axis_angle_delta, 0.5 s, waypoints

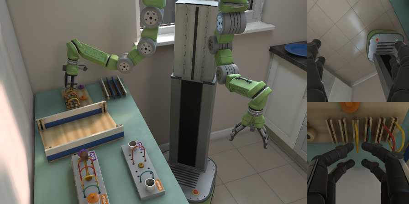R 238 -684 125, 20 -18 -96, 69 72 1, 13, tips 18 -14 146, 18 14 147, -18 14 147, -18 -14 146. L 370 376 128, 0 0 -100, 0 -100 0, 126, tips 18 74 147, 18 -74 147, -18 -74 147, -18 74 147. Base. Camera 1428 335 974, -78 -31 -55, -36 93 -1

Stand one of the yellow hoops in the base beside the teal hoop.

right position: -0.1 -0.1 -0.3; rotation: -0.44 -0.84 -0.30 0.7; gripper: 1.2; thumb: 0.0 0.1 0.0; index: 0.0 0.0 0.0; middle: 0.0 0.0 0.0; ring: 0.0 0.0 0.0
left position: 0.0 0.1 -0.1
base: 0.0 0.0 0.0
